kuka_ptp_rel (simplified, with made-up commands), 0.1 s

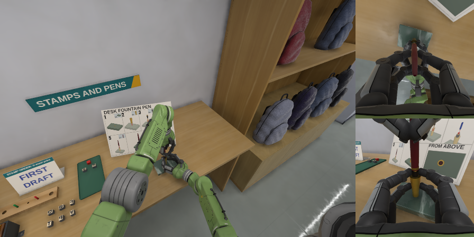R joints -3 -11 30 53 116 -44 -11, 610 -16 72, 76 64 -9, 65 -76 0, 8, tips 19 -11 146, 18 13 146, -18 16 147, -18 -14 147. L joints -23 29 52 19 137 123 -76, 600 -25 160, 1 0 -100, 56 -83 1, 8, tips 18 11 146, 18 -13 145, -18 -6 146, -18 4 146. Torso joints 798. Base. Camera 117 -13 803, 75 -11 -66, -15 -99 0

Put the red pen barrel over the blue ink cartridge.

R: PTP_REL {A1 0.01, A2 -0.46, A3 0.61, A4 0.32, A5 -0.62, A6 0.12, A7 0.71}
R: GRIP(0.0)
L: PTP_REL {A1 0.14, A2 0.11, A3 0.21, A4 0.17, A5 -1.27, A6 1.43, A7 -13.28}
L: GRIP(0.0)
SET_torso({t1 -2.8})
